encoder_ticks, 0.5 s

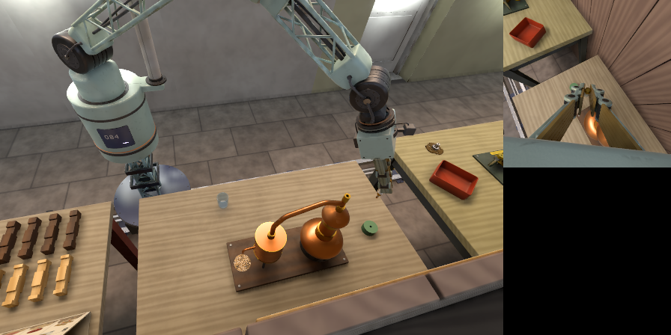R joints -52 53 70 0 27 0, 726 896 388, 30 39 -87, 79 -61 0, 12. Torso joints 223. Base. Camera 1067 343 1027, -60 19 -78, 24 97 5
1455,2656,2840,2050,2359,2047,12,223,0,0,2048

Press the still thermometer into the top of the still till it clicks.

1496,2549,2956,2045,2359,2051,8,223,0,0,2048
